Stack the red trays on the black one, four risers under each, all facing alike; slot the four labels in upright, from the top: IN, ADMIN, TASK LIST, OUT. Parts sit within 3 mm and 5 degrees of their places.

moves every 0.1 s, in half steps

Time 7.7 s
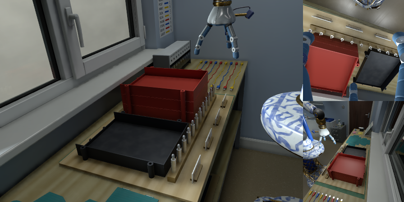C525 R556556463501600499439500420142t500418647i571541647m429541647e623467425

hold
hold
Re497492501
R500502500e494484503
Re493476505
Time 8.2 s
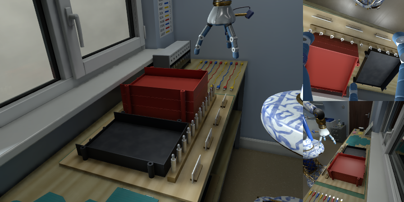C525 R556556463500600499439500420142t500418647i571541647m429541647e622466426

Re490472506
Re487468507
Re486464508
Re483462509
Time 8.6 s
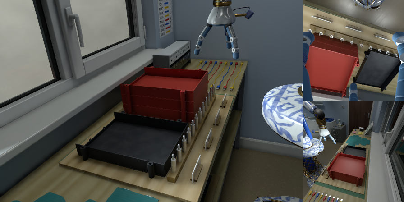C525 R556556463501600499439500420142t500418647i571541647m429541647e620459427

Re483462509
R500500500e483464509
Re483468509
Re484470507
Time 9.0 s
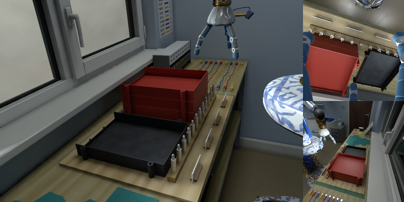C525 R556556463501600499439500421142t500418647i571541647m429541647e616451429

Re488476505
R500498500
Re496490502
hold
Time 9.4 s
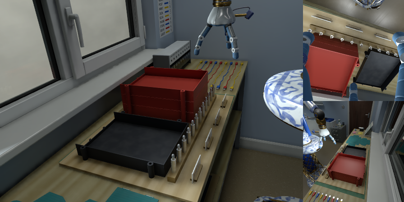C525 R556556463501600499439500421142t500418647i571541647m429541647e614447430

hold
hold
hold
B501502501
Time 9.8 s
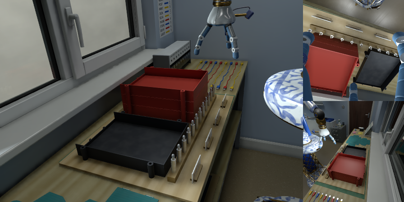C525 R556556463500600499439500420142t500418647i571541647m429541647e614447430

B504510507
B508523515
B512536523
B515546530
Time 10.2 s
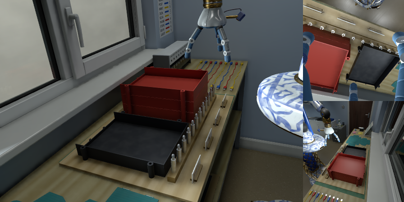C525 R544556452500600499444500417142t500418647i571541647m429541647e605447424

B517553535
B518556537
B518556537
B516552534
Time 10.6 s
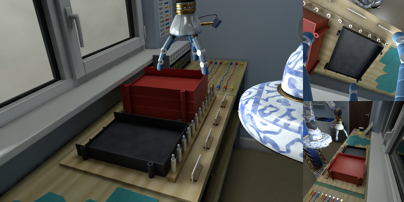C525 R519556426501600499453500412142t500418647i571541647m429541647e584447405

B515545530
B512535523
B508522515
B503510506
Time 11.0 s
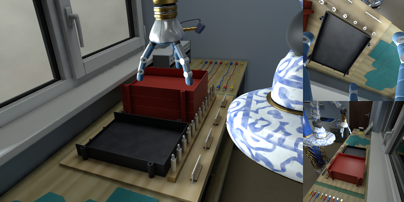C525 R507556411501600500458500409142t500418647i571541647m429541647e571447392

hold
hold
hold
hold
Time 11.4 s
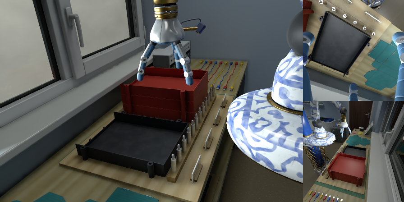C525 R507556411501600499458500409142t500418647i571541647m429541647e571447392

hold
hold
R515504511499508502500t500505500i495497500m505497500
R532508525499518502500t500511500i491495500m509495500
R548510536498526503500t500511500i490494500m510494500
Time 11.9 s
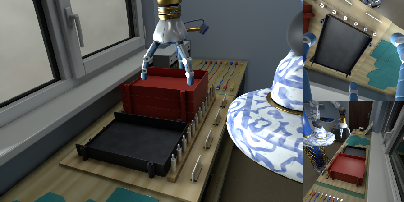C525 R509557412500600499454499411141t500421647i568539647m432539647e573447392

R558512544500532504500t500510500i491495500m509495500
R561512546500534504500t500507500i497498500m503498500
R563514547498536503500i497498500m503498500
R563514547498534503500t500497501i495497501m505497501
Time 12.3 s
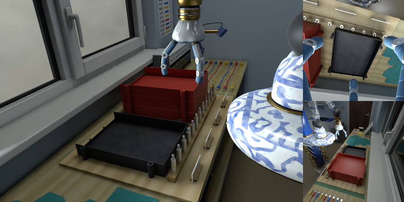C525 R523560423496600498432496427118t500434647i558534647m441534647e580446391

R561516546500534504500t500510501i478488500m522488500
R557520546500534504500t500501499i499500499m501500499
R551524547498534503500t500510500i490494500m510494500
R544532548498534503500t500496499i510506499m490506499
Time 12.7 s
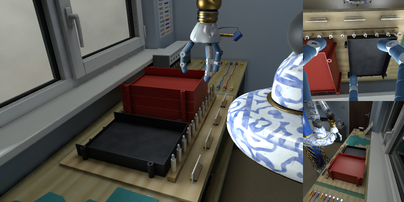C525 R535564433491600498416492447101t500438647i549528647m451528647e583446392

R537542548500536504500
R531548547500536504500
R526554547498534503500
R524560543500534504500
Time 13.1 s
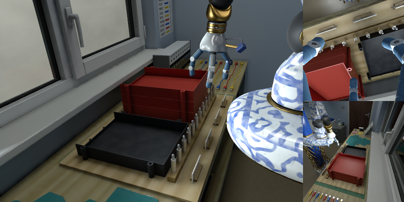C525 R542574443487599499405488471113t500435647i555532647m445532647e574448401

R524562539500534504500i501500500
R530562533500534504500
R533564530500534504500
R536566525500536504500
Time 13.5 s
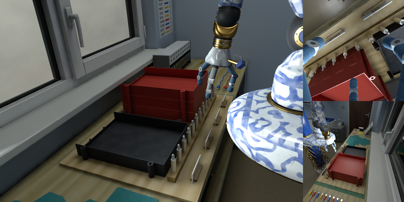C525 R548588451484599502401484496113t500435647i556532647m444532647e567453416

R536564522500534504500
R531556518500530504500
R527546513500524504500
R526544510499522502500
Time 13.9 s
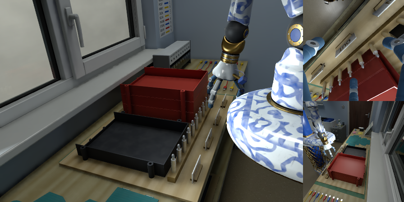C525 R555601455482598505403482519113t500435647i556532647m444533647e577461434

R530548512498526503500
R530550517497528505500
R526544519502526505500
R514542512501518503500
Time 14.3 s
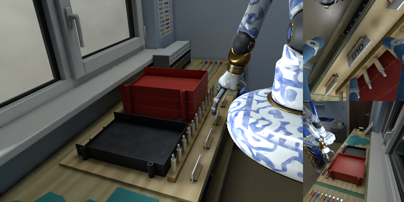C525 R561612458481598507409480537113t500435647i556532647m444533647e604475449

R508528507501510503500
R503512502
hold
R500500500
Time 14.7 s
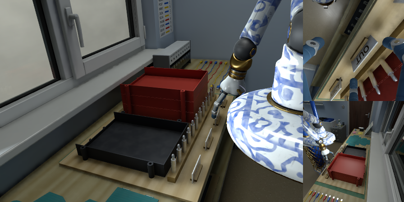C525 R562615459481598508411479541113t500435647i556532647m444533647e609481452

hold
R501506498
R502516497
R502522497
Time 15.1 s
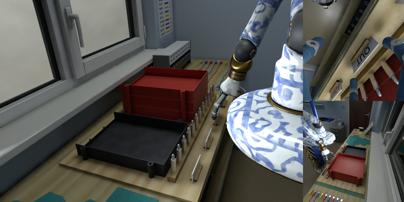C525 R562617459480598508411479541113t500435647i556532647m444533647e611483453

R501522498
R501516498
hold
hold
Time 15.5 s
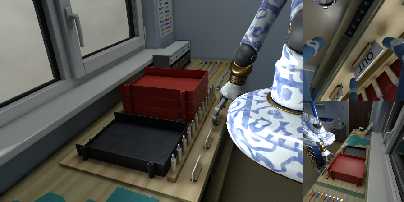C525 R562620458480598508411479540113t500435647i556532647m444533647e613488455

Rt500501500
Rt500505500i496498500m504497500
hold
Ri496498500
Ri497498500m503498500
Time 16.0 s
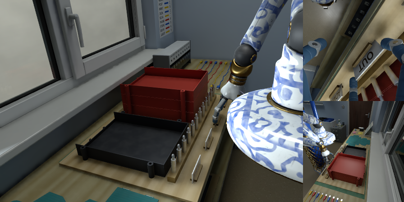C525 R562620458480598508411479540105t500440647i553531647m448530647e613487455

Rt500506500i491495500m509495500
Rt500511500i484491500m516491500
Rt500512500i482491500m518491500
Rt500495500i501503500m499503500
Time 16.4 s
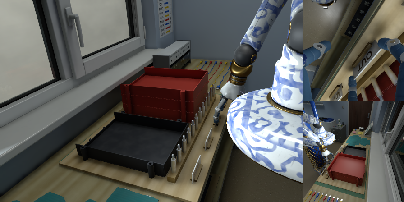C525 R562620458480598508411479540095t500448647i551526647m450526647e613487455

Rm498505500
Ri501505500m499506500
Ri500504500m500504500
hold
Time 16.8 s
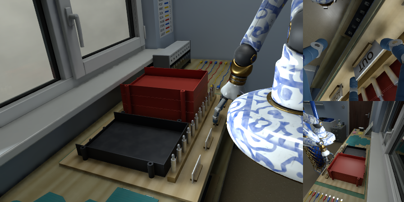C525 R562620458480598508411479540105t500441647i552531647m448531647e613487455

Ri499501499
Rm501500499
Rt500503500i499499500m501499500
R499500497t500505500i501499501m499499500
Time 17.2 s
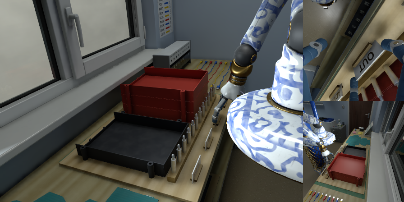C525 R562620458480598508411479540105t500441647i552532646m448532646e613487455

R498500496t500504499
Rt500502500i500499500
R498500499i501500500
R497500501t500501500e502502501
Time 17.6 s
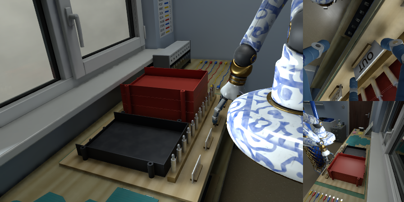C525 R562620458480598508411479540103t500445647i553531647m447531647e613488456

Rt500497500i499499500m502499500e502502501
R497500501t500501500i493496500m507496500
Ri497498500m504498500
Rt500498500i499500500m501499500
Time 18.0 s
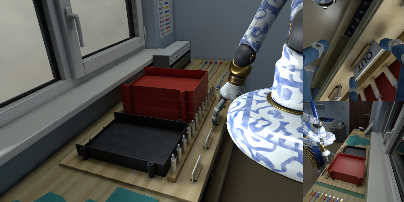C525 R561620458480598508411479540100t500445647i552529647m449529646e613488456

Rt500501500i495498500m505498500
Rt500502500i493497500m507496500
Rt500504500m508496500
hold
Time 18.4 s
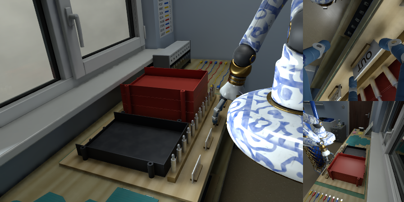C525 R561620458480598508411479540097t500446647i551528646m449527646e613488456

hold
hold
hold
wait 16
R500494500
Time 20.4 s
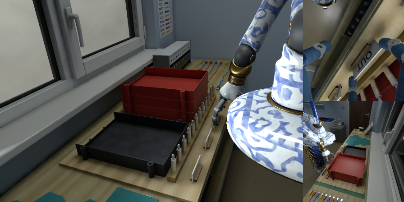C525 R561620458480598508411479540096t500447647i552528646m449527646e613488456

R502474501
R505452503e474436465
R513438505e459416447
R520434505e429404435
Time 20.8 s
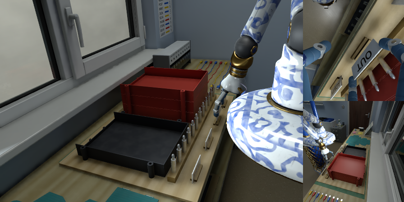C525 R563612459481598508411479540096t500447647i552528646m449527646e608476449

R521434507e381402426
R519430511e357414415
R516428516503500499500e390436415
R520432509
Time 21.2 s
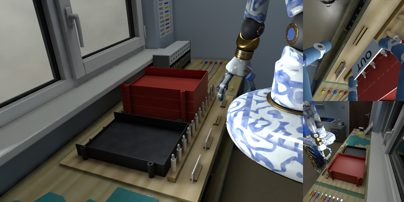C525 R567597461480598509411479540096t500448647i552528646m450527646e584458431

R514430508
R495424509
R457444499501500498500
R416478489
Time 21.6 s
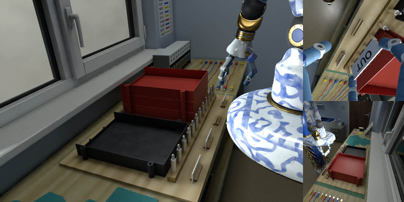C525 R565582462481598509411479540096t500448647i552528646m450527646e578451415

R393498483501500498500
R385502481
R387500477
R388500478502500501500
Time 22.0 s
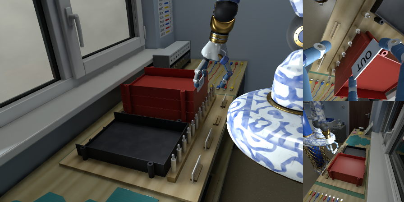C525 R545582458483598510411480540096t500448647i552528646m450527646e568451412

R387500477
R387500477502500501500
R388498478
R387498477500500500500
